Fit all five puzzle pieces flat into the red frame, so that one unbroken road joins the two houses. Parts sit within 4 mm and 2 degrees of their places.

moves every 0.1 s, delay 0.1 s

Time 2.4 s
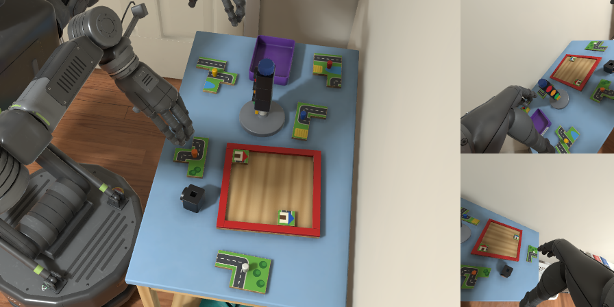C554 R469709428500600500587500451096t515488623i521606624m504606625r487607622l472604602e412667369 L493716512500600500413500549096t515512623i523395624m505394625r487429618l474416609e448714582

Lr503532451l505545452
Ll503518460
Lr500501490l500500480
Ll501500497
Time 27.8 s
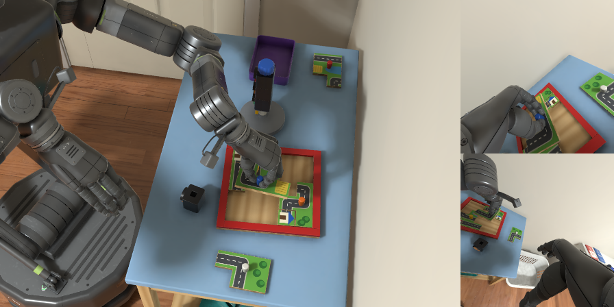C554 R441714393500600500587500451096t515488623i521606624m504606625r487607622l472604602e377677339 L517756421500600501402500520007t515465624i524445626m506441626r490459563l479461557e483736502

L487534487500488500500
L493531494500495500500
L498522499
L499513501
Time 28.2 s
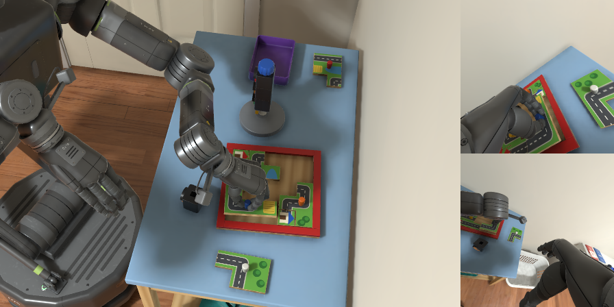C554 R441714393500600500587500451096t515488623i521606624m504606625r487607622l472604602e377677339 L512771415500600501400500505007t515465624i524445626m506441626r490459563l479461557e478743492

hold
L500501501
L500499501
hold
hold
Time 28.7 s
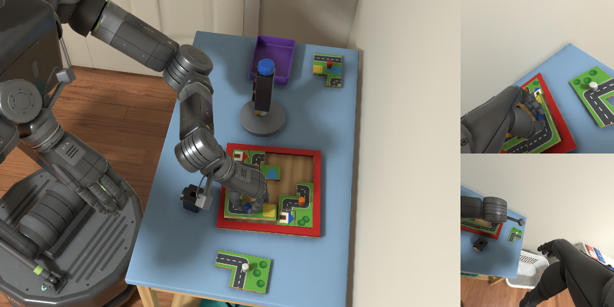C554 R441714393500600500587500451096t515488623i521606624m504606625r487607622l472604602e377677339 L512773415500600501400500505007t515465624i524445626m506441626r490459563l479461557e477744493

hold
L500499501
L500499502
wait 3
L500499499501501498500
L501500497503503497500
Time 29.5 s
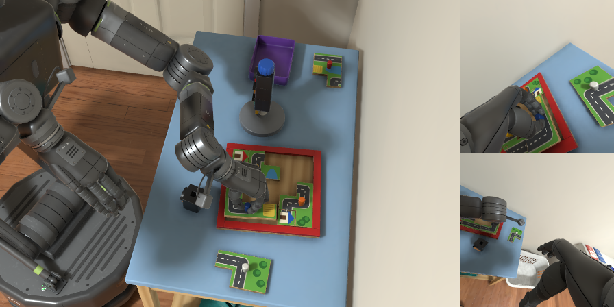C554 R441714393500600500587500451096t515488623i521606624m504606625r487607622l472604602e377677339 L512773416500600501400500506007t515465624i524445626m506441626r490459563l479461557e477744493

L501500497503504497500
L500501499
L500502500
L500504501500500500500
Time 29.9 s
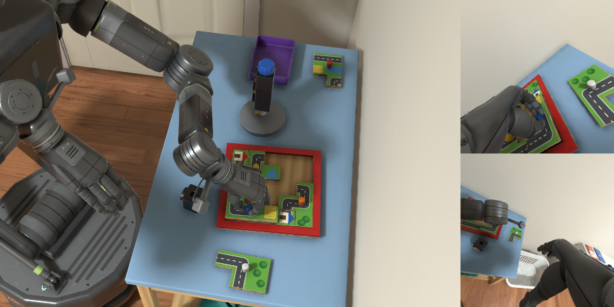C554 R441714393500600500587500451096t515488623i521606624m504606625r487607622l472604602e377677339 L513773414504600504401503510007t515465624i524445626m506441626r490459563l479461557e477743492

L499505501
L499505500
L499504500
L499502500
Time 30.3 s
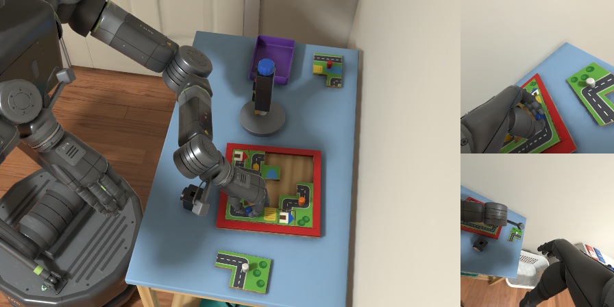C554 R441714393500600500587500451096t515488623i521606624m504606625r487607622l472604602e377677339 L513776414504600504401503510007t515465624i524445626m506441626r490459563l479461557e477744492

L499501500
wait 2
Lt500497500i500501500r500500499
Lt500499500m500501500r500500499
Lt500501500i500499500m500499500r500500501
Lt500501500i500498500m500498500r500500501
Lt500502500i500497500m500498500
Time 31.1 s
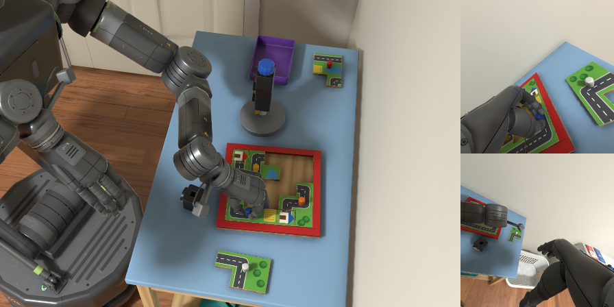C554 R441714393500600500587500451096t515488623i521606624m504606625r487607622l472604602e377678339 L513777414504600504401503510009t515466625i524445626m506440626r490459563l479461557e476745492

Lt500502500m500498500
hold
Lt500500499i500497500m500500499r500500501l500500501
L499497501t501500500i500496500m500500499r500500502l500500502
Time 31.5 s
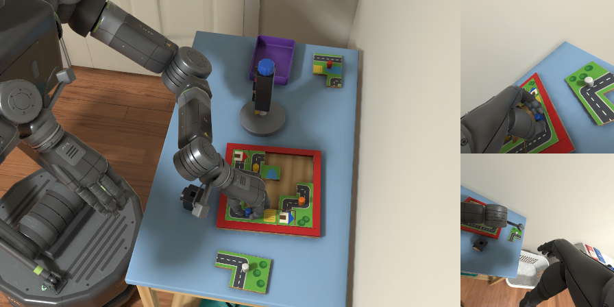C554 R441714393500600500587500451096t515488623i521606624m504606625r487607622l472604602e377677339 L513777414504600504401503510013t515468625i524442626m506438626r490459563l479461557e476745492

L500490501t500506500i500491500m500494500
L500482498t500508500i500491500m500492500r500500502l500500502
L498477487500499500500i500493500
L497477473499497501500e499483469
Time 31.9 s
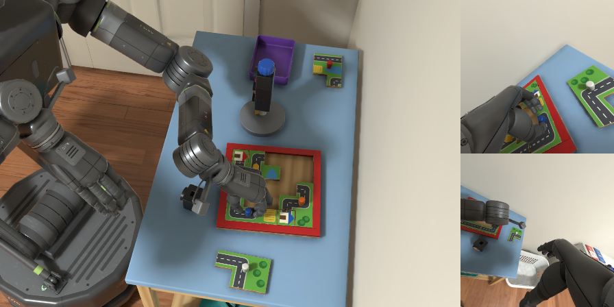C554 R441714394500600500587500451096t515488623i521606624m504606625r487607622l472604602e377677339 L512771412504600504400503509028t515474624i524432626m506432625r490459566l478461559e477742489

L496483459498496501500e494481458
L495492452498495501500e487482451
Re498497500 L495499452498496502500e484479452
L496502457498496501500e485472458
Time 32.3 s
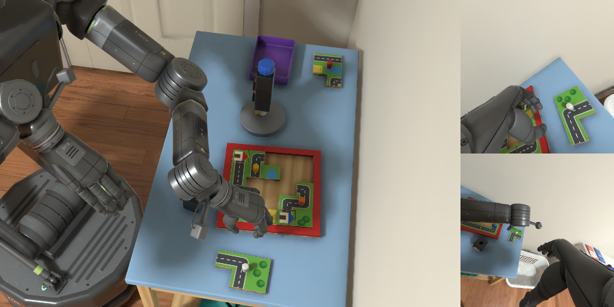C554 R441715393500600500587500451096t515488623i521606624m504606625r487607622l472604602e377677339 L510767393501600502400501503030t515475624i524431626m506431625r490459566l478461559e473734470

L497507466498496500500e487475467
L498511477498497500500e489484477
L499512489e493493488
L500507497e497497496
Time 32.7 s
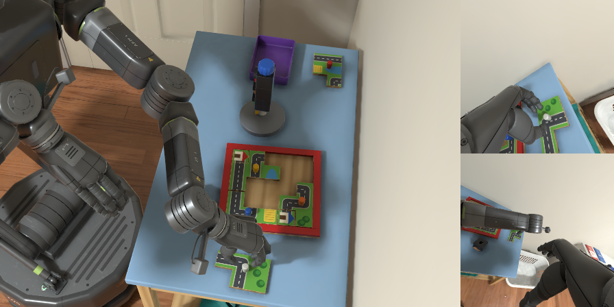C554 R441714393500600500587500451096t515488623i521606624m504606625r487607622l472604602e377677339 L509771381500600501400500499030t515476624i524431626m506431625r490459566l478461559e468726459

L500504501
hold
hold
hold
L500502502t500498500i500501500
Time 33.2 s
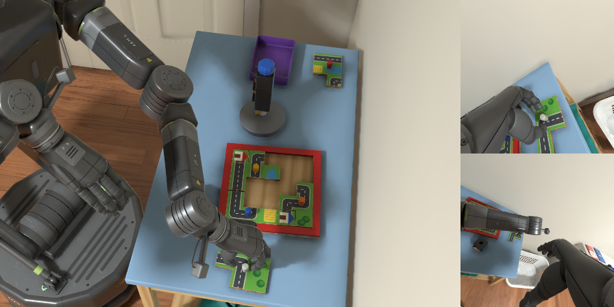C554 R441714393500600500587500451096t515488623i521606624m504606625r487607622l472604602e377677339 L510773381500600500400500499030t515476624i524431626m506431625r490459566l478461559e468726459

L500506503t501496500i500502500m500501500r500500499l501500499e501500502
L500509503t500498500i500503500m500502500r500501500l501500500e501499502
L500509502t500496500i500506500m500505500e500499501
L500507501t500496500i500506500m500505500e499498500
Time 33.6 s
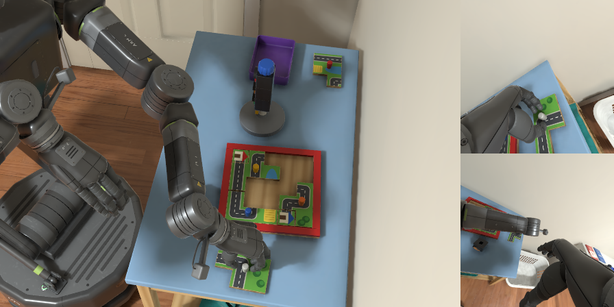C554 R441714393500600500587500451096t515488623i521606624m504606625r487607622l472604602e377677339 L510777382500600500400500499024t515473624i524434626m506433625r490460566l479461559e468726460

L500504501i500506500m500505500e500499500
L499501501t500496500i500506500m500505500e500499500
Lt500497500i500506500m500505500
Lt500496500i500506499m500505500
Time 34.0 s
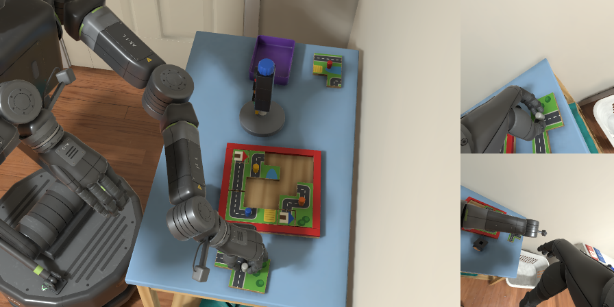C554 R441715393500600500587500451096t515488623i521606624m504606625r487607622l472604602e377677339 L510778382500600500400500499014t515468624i524441626m506438625r490460566l479461559e468726460

Lt500496500i500507499m500505500
Lt500498500i500503500m500505500
Li499501499m500501499
Lt500496499r500499498l500500499
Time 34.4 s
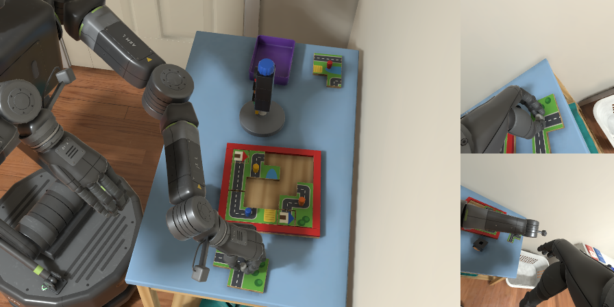C554 R441714393500600500587500451096t515488623i521606624m504606625r487607622l472604602e377677339 L510778382500600500400500499008t515467625i524446626m506443626r490460566l479461559e469725460

Ll500500498
L500497501i500501500r500500497
L500490502t500498499r500500498l500500498
L500482503e507485503
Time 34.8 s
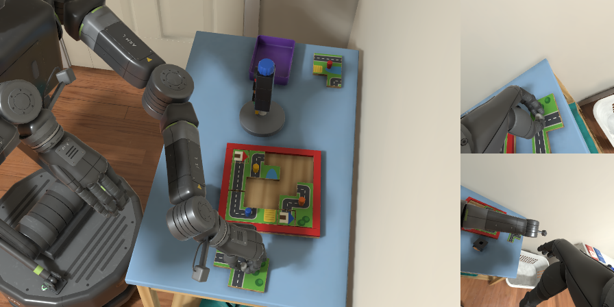C554 R441715393500600500587500451096t515488623i521606624m504606625r487607622l472604602e377677339 L510777382500600500400500499008t515466624i524444625m506441625r490460563l479461557e469725460

L504473511e515479511
L510468521499499500500e519482521
L516475534e523491532
L519486543500498501500e523498539
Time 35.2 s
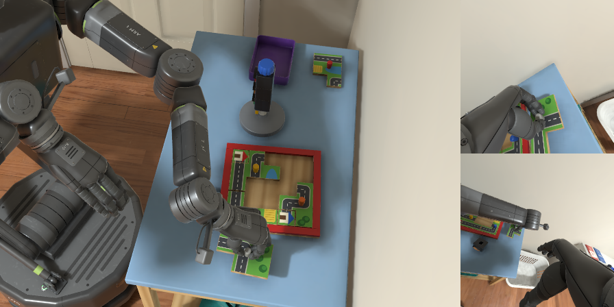C554 R441714393500600500587500451096t515488623i521606624m504606625r487607622l472604602e377676339 L512767387500600499400500498008t515466624i524445625m506441625r490460563l479461557e474719465

L521495548e522502543
L521498547500498500500e518502543
L522499548500498500500
L521499548500498500500
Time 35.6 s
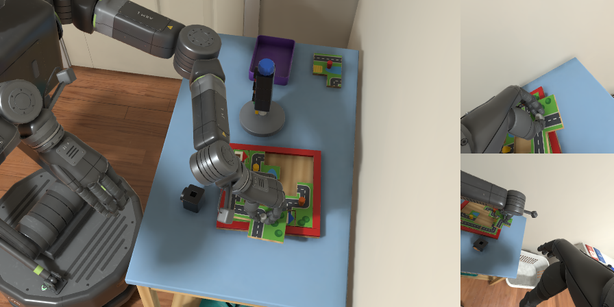C554 R441714393500600500587500451096t515488623i521606624m504606625r487607622l472604602e377677339 L523765410500600499400500495008t515466624i524445625m506441625r490460563l479461557e485719488

L521499548
L522499548500498500500
L522499547500498501500e505497539
L521500547501498501500e503496538
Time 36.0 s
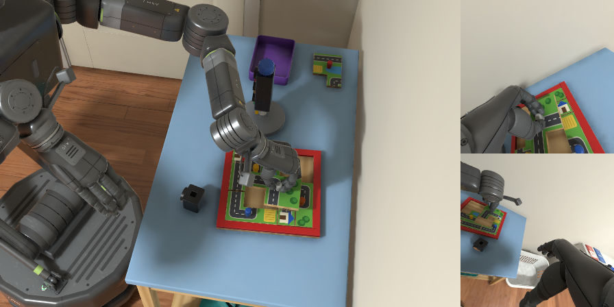C554 R441714394500600500587500451096t515488623i521606624m504606625r487607622l472604602e377677339 L531765427500600499400500493008t515466624i524445625m506441625r490460563l479461557e488720501

L520502544501498500500e500498536
L517505540
L513511530500499500500
L507515518500499500500
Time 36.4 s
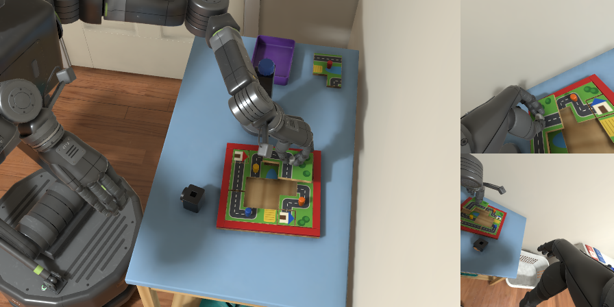C554 R441714394500600500587500451096t515488623i521606624m504606625r487607622l472604602e377677339 L540767445500600500400500491008t515466624i524445625m506441625r490460563l479461557e489719517

L504513509
L501509503
L499504500
hold
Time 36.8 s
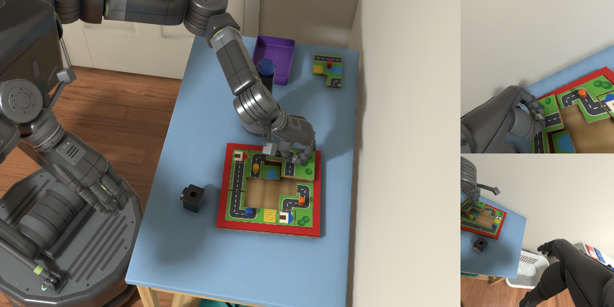C554 R441714394500600500587500451096t515488623i521606624m504606625r487607622l472604602e377677339 L541773448499600500401499490008t515466624i524445625m506441625r490460563l479461557e488722520

hold
hold
Lt501497499
hold
hold
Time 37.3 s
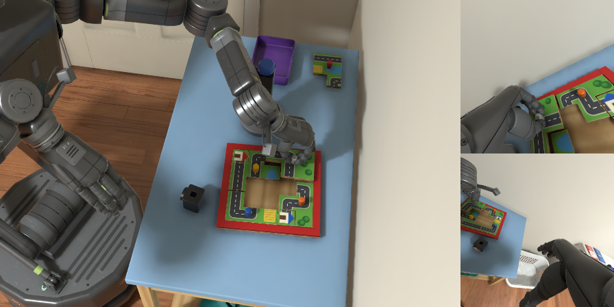C554 R441714394500600500587500451096t515488623i521606624m504606625r487607622l472604602e377677339 L541773448499600500401500490008t515466624i524445626m506441625r490460563l479461557e488722520

L499498499
hold
hold
hold
L498499501498500497500
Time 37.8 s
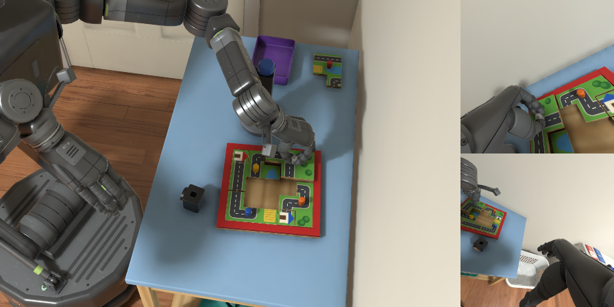C554 R441714394500600500587500451096t515488623i521606624m504606625r487607622l472604602e377677339 L541773448500600500401500490008t515466624i524445626m506441625r490460563l479461557e488722520

L496500501497501494500
L496501501498501494500
L497501501499500496500
L498502500499500498500
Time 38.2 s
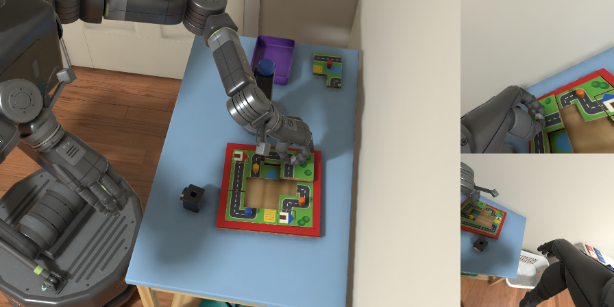C554 R441714394500600500587500451096t515488623i521606624m504606625r487607622l472604602e377677339 L541773448506600497401505491008t515466624i524445626m506441625r490460563l479461557e487723523

L499503500
L500504500
L499505500
L499504500
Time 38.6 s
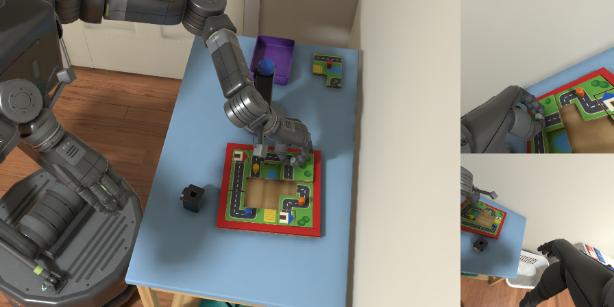C554 R441714394500600500587500451096t515488623i521606624m504606625r487607622l472604602e377677339 L541775448507600497401507491008t515466624i524445626m506441625r490460563l479461557e487724523

L499502501
hold
hold
L499499500
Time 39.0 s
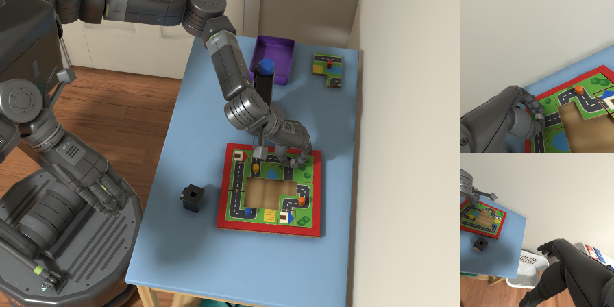C554 R441714394500600500587500451096t515488623i521606624m504606625r487607622l472604602e377677339 L540776448507600496401507491008t515466624i524445626m506441625r490460563l479461557e486725523

hold
Lt500499500
Li500501500m500501500
L500497500t500501500i500499500m500499500
L500490500t500501500i500498500m500498500
L501480501t500502500i500497500m500497500e503489501
L507467505500501500500t500503500i500497500m500497500e504482504
L516460510501503500500t500507500i500490500m500494500r500500501l500500501
